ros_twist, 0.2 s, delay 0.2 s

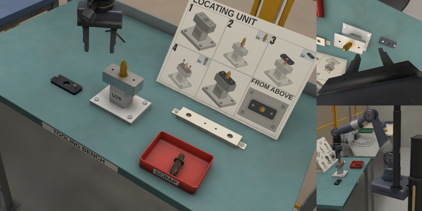R 512 133 180, 0 0 -100, -87 49 0, 56. Base. Camera 127 -593 723, 49 56 -67, 82 -56 13

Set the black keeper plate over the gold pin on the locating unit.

twist: {linear: {x: -0.097, y: 0.131, z: -0.199}, angular: {x: 0.02, y: -0.01, z: 1.39}}
gripper: {position: 0.056}
cmd_vel: {linear: {x: 0.000, y: 0.000}, angular: {z: 0.00}}
